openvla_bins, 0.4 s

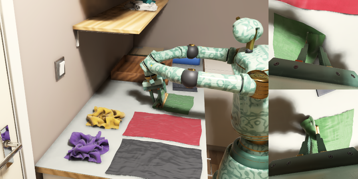R 176 2 1790, 26 91 32, 93 -16 -32, 20. L 131 57 1659, 27 91 30, -94 17 31, 32. Base. Camera 740, 3 -92 -39

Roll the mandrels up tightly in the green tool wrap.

128 128 128 128 128 128 30 133 128 126 128 127 127 46 128 128 128
